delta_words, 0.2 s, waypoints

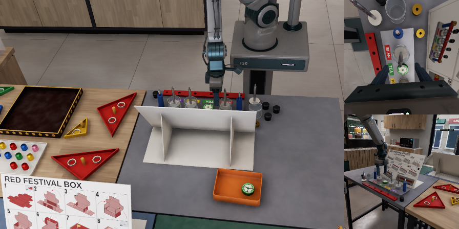R 75 1103 1229, 1 100 0, -18 0 -98, 72. Base. Camera 1202, -7 69 72, 99 10 0

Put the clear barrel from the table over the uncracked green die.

R right 91 up 3 near 16 tipaway 0 B500500500
